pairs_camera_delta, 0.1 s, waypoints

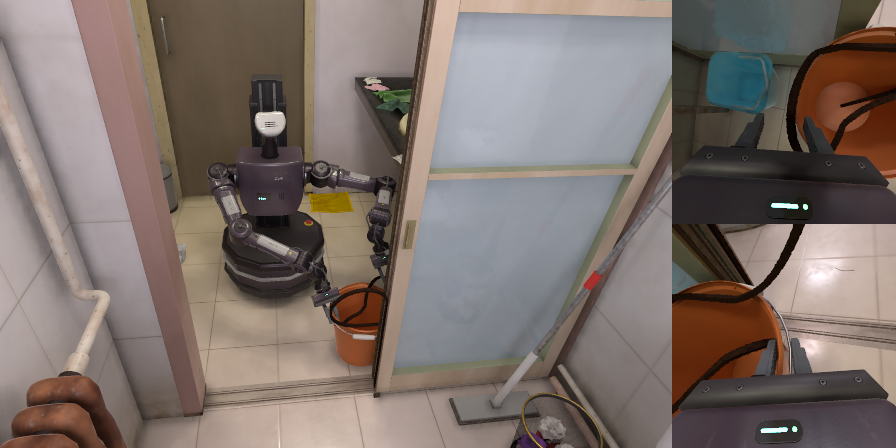R -7 391 1761, 34 93 -10, -91 31 -27, 20. L 234 225 1805, 34 89 28, -93 36 -2, 56. Camera 1556, 4 -83 -56

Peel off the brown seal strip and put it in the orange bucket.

R: position x=+0 y=-1 z=-1 rotation rx=-0.1 ry=+0.3 rz=+0.1 grip=-5 | L: position x=+14 y=+14 z=+10 rotation rx=+0.3 ry=-0.1 rz=-0.5
